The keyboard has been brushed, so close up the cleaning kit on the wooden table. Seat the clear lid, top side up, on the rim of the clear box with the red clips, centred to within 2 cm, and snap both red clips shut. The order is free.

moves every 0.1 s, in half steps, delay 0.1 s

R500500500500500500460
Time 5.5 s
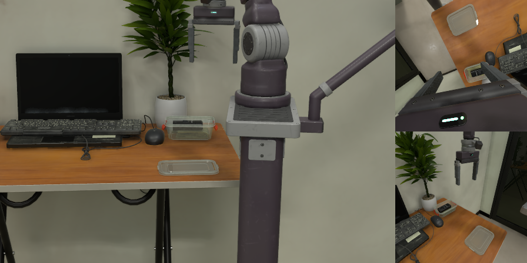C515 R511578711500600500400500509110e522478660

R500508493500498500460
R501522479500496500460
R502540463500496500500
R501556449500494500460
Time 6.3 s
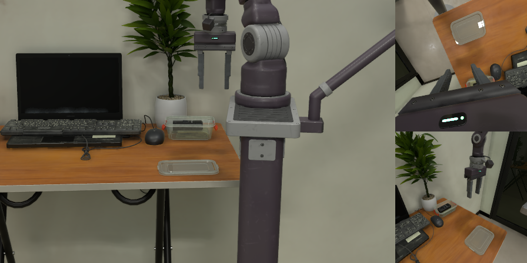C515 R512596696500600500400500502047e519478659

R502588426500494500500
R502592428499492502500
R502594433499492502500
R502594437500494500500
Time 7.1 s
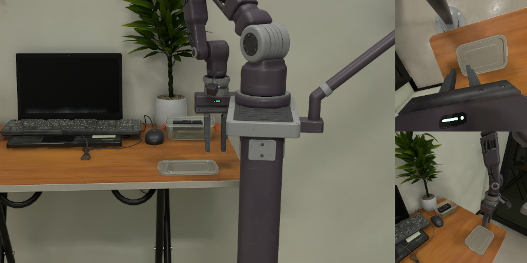C515 R513632671500600501400501492030e498504678

R499528494499496502500
hold
R499502502
hold
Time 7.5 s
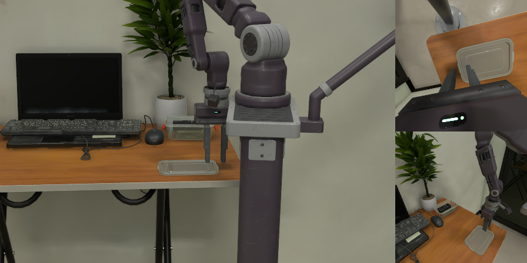C515 R513637669500600500401500490030e496512683

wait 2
R500504500
R498510499
R498514499
R498512499
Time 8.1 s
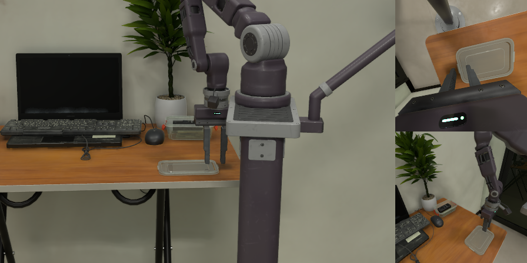C515 R512638669500600500401500490030e496513684

R500510500
R500508500
R500508500
R500508500
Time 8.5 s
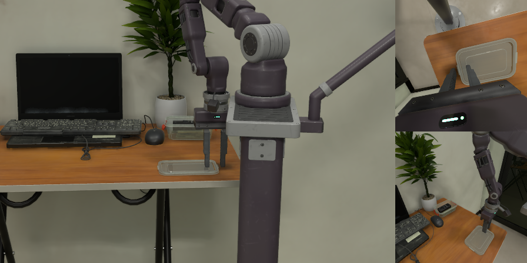C515 R512640669500600500401500490030e495516685

R500500500
hold
hold
hold
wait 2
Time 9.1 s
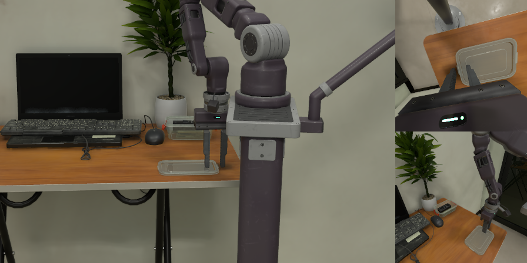C515 R512640669500600500401500490030e495516685

R500500500500500500479
hold
hold
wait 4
R499492502500502500497
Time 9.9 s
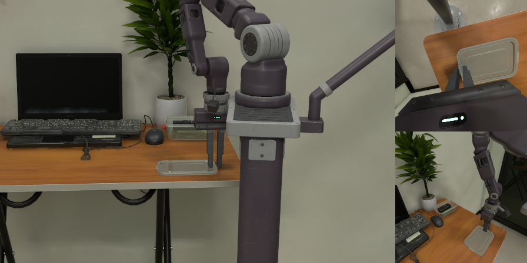C515 R512640669500600500401500490012e495516685

R499482502
R500466512500502500500
R501452524500502500500
R500444549
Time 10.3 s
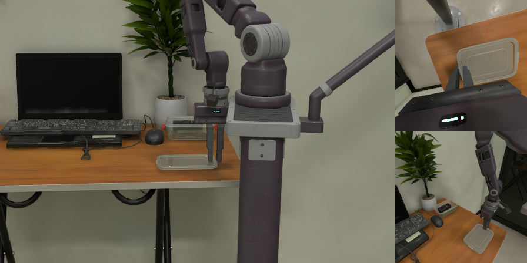C515 R512636671500600500400500491012e496512683

R499442573500504500500
R499448592
R501458600
R501470604501502498500
